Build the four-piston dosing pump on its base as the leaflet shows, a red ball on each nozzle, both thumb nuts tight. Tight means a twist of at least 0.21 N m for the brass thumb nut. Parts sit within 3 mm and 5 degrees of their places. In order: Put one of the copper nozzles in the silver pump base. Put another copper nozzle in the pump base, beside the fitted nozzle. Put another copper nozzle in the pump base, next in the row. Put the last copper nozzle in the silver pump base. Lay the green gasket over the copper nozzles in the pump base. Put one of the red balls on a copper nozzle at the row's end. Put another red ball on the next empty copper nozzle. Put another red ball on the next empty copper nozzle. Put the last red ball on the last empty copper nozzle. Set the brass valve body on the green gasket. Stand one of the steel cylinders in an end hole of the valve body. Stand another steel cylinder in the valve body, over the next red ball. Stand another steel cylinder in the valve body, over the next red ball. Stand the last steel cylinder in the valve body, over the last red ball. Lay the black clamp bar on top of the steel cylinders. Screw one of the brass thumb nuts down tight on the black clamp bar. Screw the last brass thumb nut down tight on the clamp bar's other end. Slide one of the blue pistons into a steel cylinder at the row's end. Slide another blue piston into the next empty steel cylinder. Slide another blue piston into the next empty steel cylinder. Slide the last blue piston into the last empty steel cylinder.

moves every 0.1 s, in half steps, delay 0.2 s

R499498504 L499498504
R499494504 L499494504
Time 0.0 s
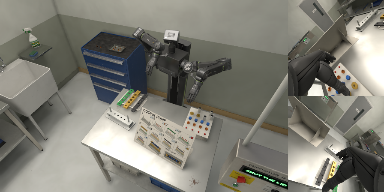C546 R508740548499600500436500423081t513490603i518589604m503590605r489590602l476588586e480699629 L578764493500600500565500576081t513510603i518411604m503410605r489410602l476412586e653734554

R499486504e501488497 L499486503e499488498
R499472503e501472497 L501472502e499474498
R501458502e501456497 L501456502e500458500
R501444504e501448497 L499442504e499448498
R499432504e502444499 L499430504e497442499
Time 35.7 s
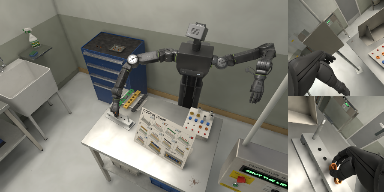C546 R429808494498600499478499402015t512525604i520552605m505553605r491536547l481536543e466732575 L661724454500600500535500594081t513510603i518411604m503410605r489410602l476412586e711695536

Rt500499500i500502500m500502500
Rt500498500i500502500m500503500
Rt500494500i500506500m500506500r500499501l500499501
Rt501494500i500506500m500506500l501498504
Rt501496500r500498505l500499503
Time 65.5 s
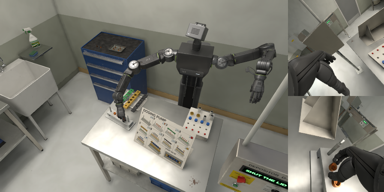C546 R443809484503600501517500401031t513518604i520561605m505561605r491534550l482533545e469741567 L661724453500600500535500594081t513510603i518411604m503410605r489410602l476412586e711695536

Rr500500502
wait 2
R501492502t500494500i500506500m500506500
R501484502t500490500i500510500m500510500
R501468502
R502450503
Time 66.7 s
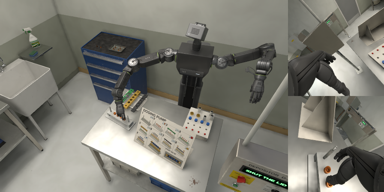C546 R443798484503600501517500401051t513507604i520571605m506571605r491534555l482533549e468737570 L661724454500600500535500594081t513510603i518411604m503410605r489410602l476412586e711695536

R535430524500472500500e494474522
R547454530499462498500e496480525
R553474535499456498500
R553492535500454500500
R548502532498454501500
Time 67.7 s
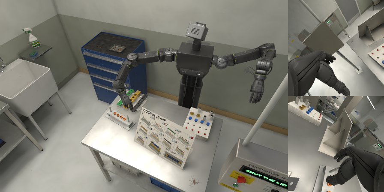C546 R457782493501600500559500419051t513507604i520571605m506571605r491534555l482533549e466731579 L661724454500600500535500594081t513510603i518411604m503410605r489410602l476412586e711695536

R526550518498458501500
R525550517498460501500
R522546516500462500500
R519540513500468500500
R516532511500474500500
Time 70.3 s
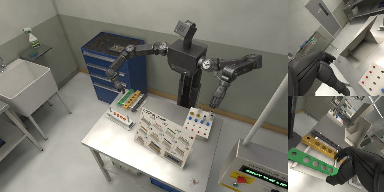C546 R433799555501600500569499428051t513507604i520571605m506571605r491534555l482533549e461738624 L600723445500600500565500576081t513510603i518411604m503410605r489410602l476412586e677695504

hold
hold
R502504504500498500500
R508508503500494500500
R512518503500490500500
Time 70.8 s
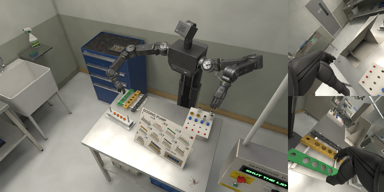C546 R433799554501600500569499428051t513507604i520571605m506571605r491534555l482533549e461738624 L601724445500600500565500576081t513510603i518411604m503410605r489410602l476412586e677695505

R517526504500484500500
R522536507500480500500
R524542507499476502500
R524542507499476502500
R524540507499476502500
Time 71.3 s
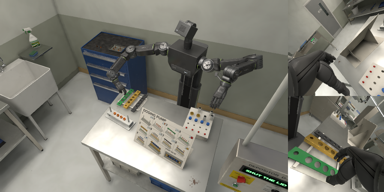C546 R435803555501600500575499434051t513507604i520571605m506571605r491534555l482533549e461739622 L601724445500600500565500576081t513510603i518411604m503410605r489410602l476412586e677695505

R518530505500482500500
R514520504500488500500
hold
hold
hold
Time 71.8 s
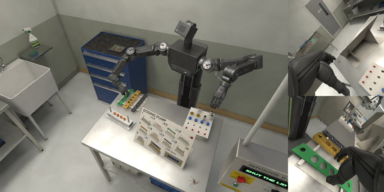C546 R440811556500600500584500445051t513507604i520571605m506571605r491534555l482533549e461743620 L601724445500600500565500576081t513510603i518411604m503410605r489410602l476412586e677695505

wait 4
R503506502502498501500
R505514503
R505518503
R503520502
R501522503
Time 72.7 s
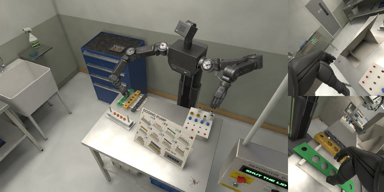C546 R440813556500600500585500447051t513507604i520571605m506571605r491534555l482533549e461743620 L601724445500600500565500576081t513510603i518411604m503410605r489410602l476412586e677695505

R502522501
R502520501
R502518501t500503500i500496500m500497500
R502514501t500509500i500494500m500492500
R502510501t500507500m500490500
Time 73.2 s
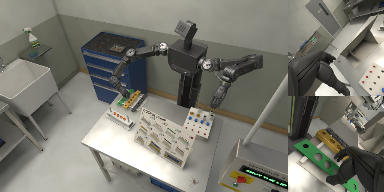C546 R440817556500600500585500447051t513507604i520571605m506571605r491534555l482533549e461745619 L601724445500600500565500576081t513510603i518411604m503410605r489410602l476412586e677695505

Ri500495500m500495500
Rt500499500i500495500m500496500
R501500503i500495500m500501500
Rt500505499i500499500m500497499
Rt501513499i499498500m500495499r500500498l501500498
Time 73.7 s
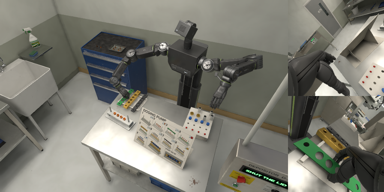C546 R440819556500600500585500447038t513512605i520563605m506563605r491534555l482533549e462746618 L601724445500600500565500576081t513510603i518411604m503410605r489410602l476412586e677695505

Rt501517497i499496499m499492498
R502496501r500500497
R502494501t501515497i500492499m499490498l501500498
R502488501r500500498
R502484501r500500498l500500498
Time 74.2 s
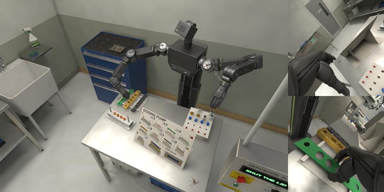C546 R440819556500600500585500447035t513515604i519564605m505563605r491534553l482533548e462746618 L601724445500600500565500576081t513510603i518411604m503410605r489410602l476412586e677695505

R502482501m500491497r500500498l500500498
R502480501
R502484501r500501498l500500498
R502488501
R502492501
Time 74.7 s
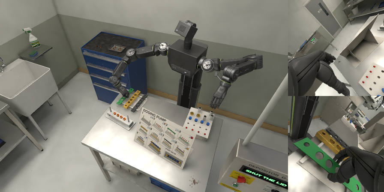C546 R440816556500600501585501447035t513515604i520562605m505562605r492534550l482533545e461745619 L601724445500600500565500576081t513510603i518411604m503410605r489410602l476412586e677695505

Rr500501498l500501499
hold
hold
R501494498500502500500
R501490496500504500500
R499480490500512500500
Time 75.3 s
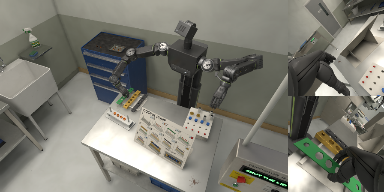C546 R440815556500600500585500447035t513515604i520562605m505562605r492535547l482534543e461745619 L601724445500600500565500576081t513510603i518411604m503410605r489410602l476412586e677695505

R498470484500518500500e497482505
R498458477500526500500
R499448473500532500500
R499440466500540500500
R497432462498544499500
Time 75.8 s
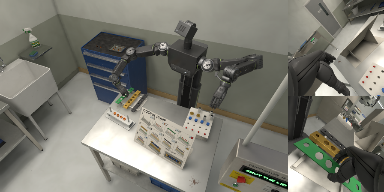C546 R440811553500600501580501439035t513515604i520562605m505562605r492535547l482534543e461742620 L601724445500600500565500576081t513510603i518411604m503410605r489410602l476412586e677695505

R496430459498546499500
R496432455498546499500
R496440452500546500500
R495446446500546500500
R494454441498546499500
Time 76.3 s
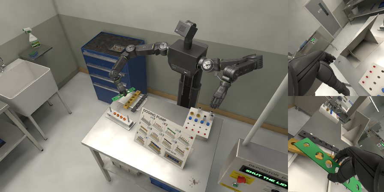C546 R439798545500600501558500418035t513515604i520562605m505562605r492535547l482534543e461737624 L601724445500600500565500576081t513510603i518411604m503410605r489410602l476412586e677695505

R493462435498548499500
R493470431498548499500e492484466
R494478426500548500500
R491484422500546500500
R492486418499546502500
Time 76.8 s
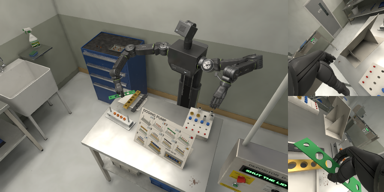C546 R437789533501600500527500404035t513515604i520562605m505562605r492535547l482534543e460735620 L601724445500600500565500576081t513510603i518411604m503410605r489410602l476412586e677695505

R492488418499546502500
R492488418499548502500
R491490420499548502500
R492490418499548502500
R491490420499548502500
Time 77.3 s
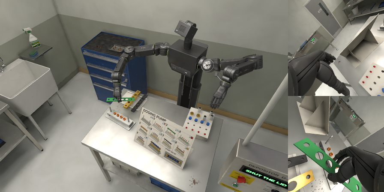C546 R435786516502600500494500400035t513515604i520562605m505562605r492535547l482534543e458732608 L601724445500600500565500576081t513510603i518411604m503410605r489410602l476412586e677695505

R492490421499546502500
R492498428499544502500
R494506436499542502500
R496514452500536500500t500516497i499493499m500492498r500501499l500501500
R497520465501530503500e515500452
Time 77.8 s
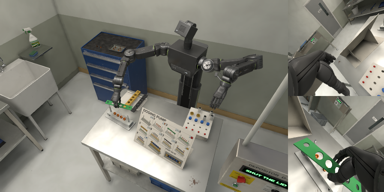C546 R434784500502600499465500406035t513515604i520562605m505562605r492535547l482534543e459731593 L601724445500600500565500576081t513510603i518411604m503410605r489410602l476412586e677695505

R497520479501520503500
R498516489501514503500
R499508494500508500500
hold
hold
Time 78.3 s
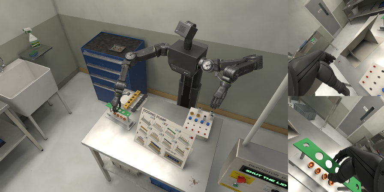C546 R433788491501600499445500417035t512515604i520562605m505562605r492536547l481535543e462731583 L601724445500600500565500576081t513510603i518411604m503410605r489410602l476412586e677696505

hold
hold
hold
R501498506
hold
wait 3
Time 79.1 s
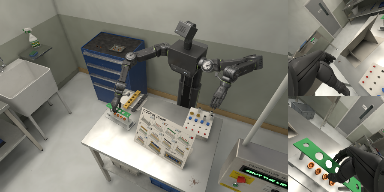C546 R432788491502600499443500418035t512515604i520562605m505562605r492536547l481535543e462732583 L601724445500600500565500576081t513510603i518411604m503410605r489410602l476412586e677696505

hold
R501500503
hold
hold
R501498503
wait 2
R499498504499500502500
R499500504499502502500
R499502504
R499504504
R499504504
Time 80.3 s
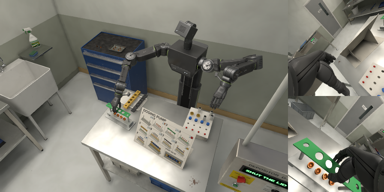C546 R432789491501600499443500418035t512515604i520562605m505562605r492536547l481535543e462732583 L601724445500600500565500576081t513510603i518411604m503410605r489410602l476412586e677696505

R501504503
R501506503
R501506503
R501506503
R501506503
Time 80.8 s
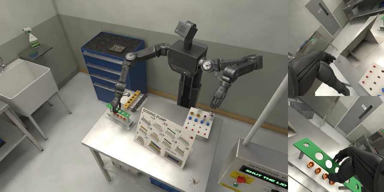C546 R432790491501600499442500418035t512515604i520562605m505562605r492536547l481535543e462732583 L601724445500600500565500576081t513510603i518411604m503410605r489410602l476412586e677696505

hold
hold
hold
Rt502515497m500491497
hold
hold
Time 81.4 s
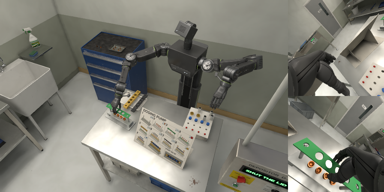C546 R432791491501600499442500418035t512515604i520562605m505562605r492536547l481535543e462733583 L601724445500600500565500576081t513510603i518411604m503410605r489410602l476412586e677696505

R502502504499500502500
R502506504
R502512504
R502516504
R501516503
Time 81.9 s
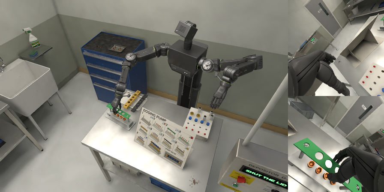C546 R432791491501600499442499418035t513514604i520562605m506562605r492536547l481535543e462733583 L601724445500600500565500576081t513510603i518411604m503410605r489410602l476412586e677696505

R501512503
R502508504
R504504505
R502502504
R498500503
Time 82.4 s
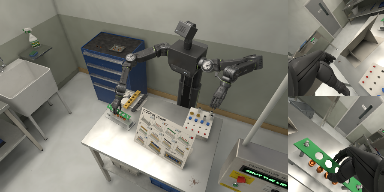C546 R432795491500600498442499418035t513514604i520562605m506562605r492536547l481535543e462735583 L601724445500600500565500576081t513510603i518411604m503410605r489410602l476412586e677696505

R497500501
R498502499t500516497i499493498m500492498
R503502499
hold
R504500505
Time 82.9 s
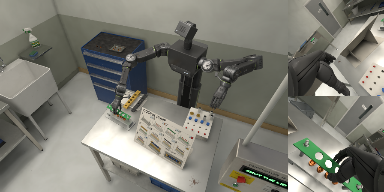C546 R432795491500600498442499418035t513514604i520562605m506562605r492536547l481535543e462735583 L601724445500600500565500576081t513510603i518411604m503410605r489410602l476412586e677696505

R503500507
R501502506
R498502503
R497502501
R498502499
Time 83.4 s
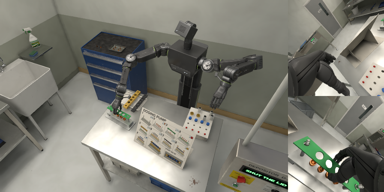C546 R432796491500600498442499418035t512514604i519562605m506562605r492536547l481535543e462735583 L601724445500600500565500576081t513510603i518411604m503410605r489410602l476412586e677696505

R503504499
R503504502
R503504502
R501504503
hold
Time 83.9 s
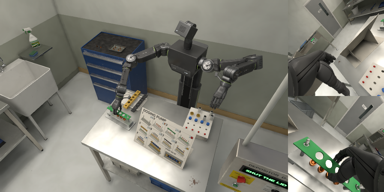C546 R432797491500600498442499418035t512514604i519562605m506562605r492536547l481535543e463736582 L601724445500600500565500576081t513510603i518411604m503410605r489410602l476412586e677696505

hold
hold
R499502504
R499506504
R501514503
R501520503
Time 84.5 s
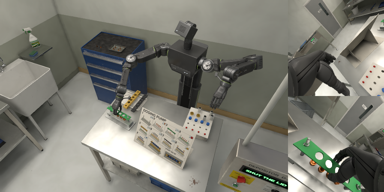C546 R432798491500600498442499418035t512514604i519562605m506562605r492536547l481535543e463736582 L601724445500600500565500576081t513510603i518411604m503410605r489410602l476412586e677696505

R502528504
R502534504501500498500
R501534503
R501530503
R501524503
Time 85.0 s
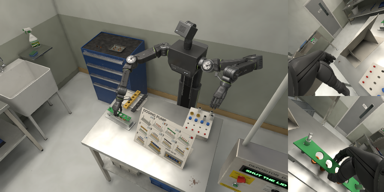C546 R432802491501600499442499418035t512514604i519562605m506562605r492536547l481535543e463739582 L601724445500600500565500576081t513510603i518411604m503410605r489410602l476412586e677696505

R499516504
R501508506e503498495
hold
R502502504
R499502502
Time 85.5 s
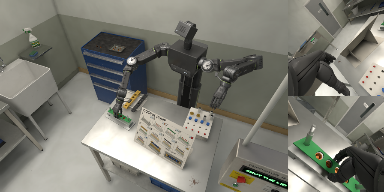C546 R432807491501600499442500418035t512514604i519562605m506562605r492536547l481535543e464741580 L601724445500600500565500576081t513510603i518411604m503410605r489410602l476412586e677695505

hold
R500500500
R502500501
R503502502
hold
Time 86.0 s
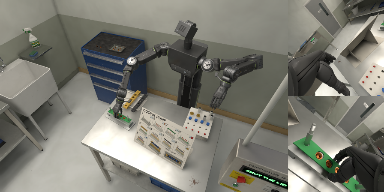C546 R432808491501600499442500418035t512514604i519562605m506562605r492536547l481535543e465741580 L601724445500600500565500576081t513510603i518411604m503410605r489410602l476412586e677695505

R503500507
R501500506
R498500503
R497502501
R498504499t502516497m499491497
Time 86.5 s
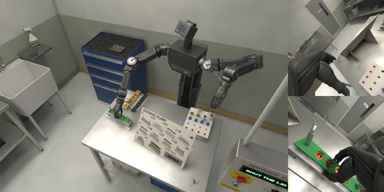C546 R432808491501600499442500418035t512514604i519562605m506562605r492536547l481535543e465741580 L601724445500600500565500576081t513510603i518411604m503410605r489410602l476412586e677695505

R502504501
R503504502
hold
hold
hold
